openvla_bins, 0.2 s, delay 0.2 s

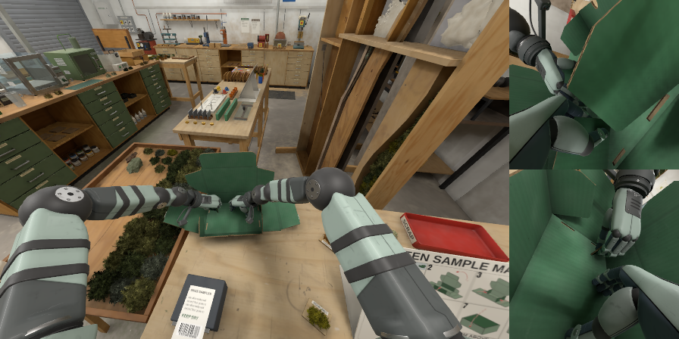R -66 192 752, 0 72 69, -87 -33 36, 68, tips 11 -1 104, 17 81 105, 4 79 104, -11 81 102. L -177 174 759, 0 45 89, -99 13 -7, 0, tips 16 -37 102, 14 -46 105, 4 -41 104, -10 -40 101. Base. Head 0 43. Camera 666, 0 -73 -68

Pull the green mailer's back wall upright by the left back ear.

128 128 128 128 128 128 218 128 128 128 128 128 128 128 128 128 128 128 128 128 129 128 128 128 128 0 128 128 128 128 128 128 128 128 128 128 128 128 128 128 128 128 128
